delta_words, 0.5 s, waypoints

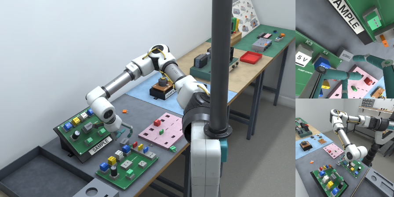R -143 1037 1352, 20 87 46, 35 -50 79, 49, tips 0 35 176, 25 14 200, -25 14 200. Base. Camera 1118, -1 52 86, 100 2 0

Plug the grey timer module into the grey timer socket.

R right 3 down 16 away 25 tipnear 1 cw 3 tipleft 1 open 1t500500500i500500501m499499501 B500500500
